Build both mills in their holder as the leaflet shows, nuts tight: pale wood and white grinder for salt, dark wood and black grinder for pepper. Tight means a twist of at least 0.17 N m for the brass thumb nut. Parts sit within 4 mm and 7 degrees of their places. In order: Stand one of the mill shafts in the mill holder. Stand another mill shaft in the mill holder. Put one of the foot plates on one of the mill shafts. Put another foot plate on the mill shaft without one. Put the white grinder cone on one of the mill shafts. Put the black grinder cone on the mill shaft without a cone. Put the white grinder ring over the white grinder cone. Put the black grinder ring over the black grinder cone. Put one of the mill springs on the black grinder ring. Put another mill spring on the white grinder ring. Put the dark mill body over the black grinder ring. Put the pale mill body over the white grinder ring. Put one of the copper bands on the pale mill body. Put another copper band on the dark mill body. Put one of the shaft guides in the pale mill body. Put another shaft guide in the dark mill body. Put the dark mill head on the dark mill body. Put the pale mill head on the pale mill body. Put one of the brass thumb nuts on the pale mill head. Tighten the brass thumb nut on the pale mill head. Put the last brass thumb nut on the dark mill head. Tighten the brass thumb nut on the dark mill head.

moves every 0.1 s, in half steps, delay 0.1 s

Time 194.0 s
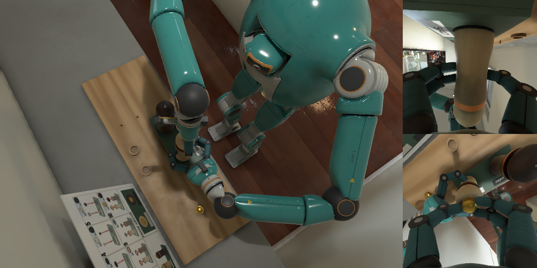C570 R507708321499600501494499600017t500481630i512516630m488513631e492648394 L507730322449527582415501447043t500533630i512473631m488472631e609702275

R500500500500526500500t500514492i500489495
R501500497500560500500t500512494i500490496m500490494
R501500497500592500500e503490498
R501500497498606501500
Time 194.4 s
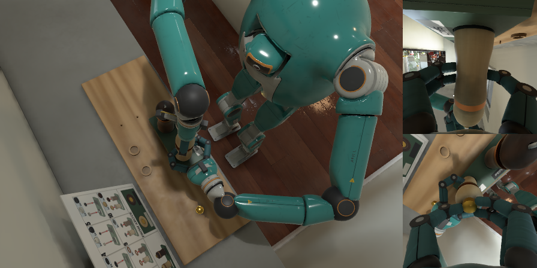C570 R507708321499600501527499596016t500481629i512516630m488513631e493648393 L507730322449527582415501447042t500533630i512474630m488472631e609702275

R499500498498610501500t500513493i500489495m500489493
R499500498500612500500t500515491i500487493m500487491e504488499
R496500498500608500500t500516490i500486493m500486491
R499500498498588501500
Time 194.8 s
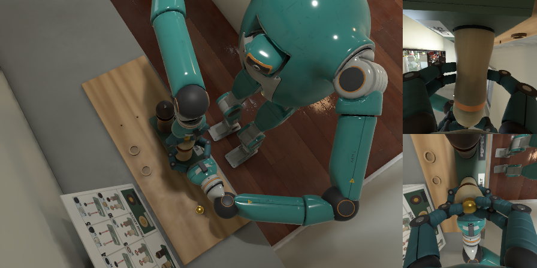C570 R507708320500600501589500545016t500481629i512516630m488513631e494645393 L507730322449527582415501447042t500533630i512474630m488472631e609702275

R499500498498568501500t500515491i500487493m500487491e502490503
R497500499498560501500t500511494i500490495m500490493
R497500499498560501500
R498500501500560500500
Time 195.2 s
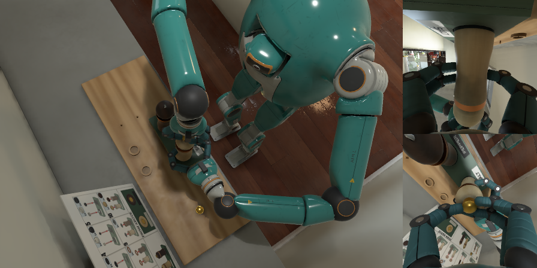C570 R507708320500600500599500488016t500481629i512516630m488513631e494644393 L507730322449527582415500447042t500533630i512474630m488472631e609702275

R498500501500558500500e504490499
R500500500500560500500
R499500498501560502500
R498502501501560502500
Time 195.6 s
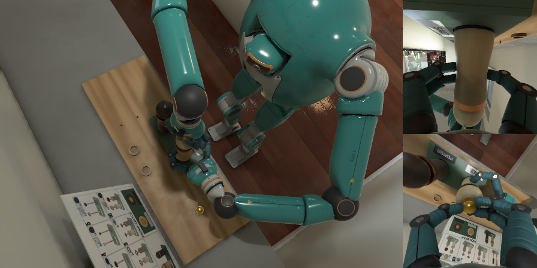C570 R506708320500600501587500451016t500481629i512516630m488513631e495642393 L507730322449527582415500447042t500533630i512474630m488472631e609702276

R498500501498558501500e502488499
R498500501498558501500
R498502501500558500500t500513493i500489495m500488493
R500500500500560500500t500515492i500488494m500487492
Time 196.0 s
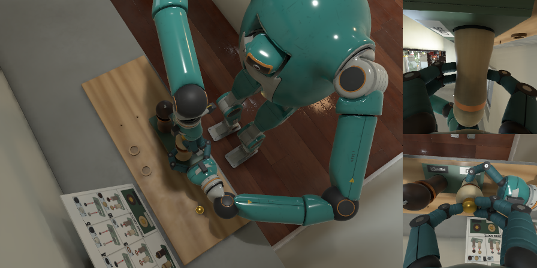C570 R506708320500600500553500415016t500481629i512516630m488513631e495640393 L507730322449527582415501447042t500533630i512474630m488472631e609702275

R500502500501560502500t500516491i500486493m500485491e507486500
R498502501501560502500
R499502503500558500500
R499502503500560500500
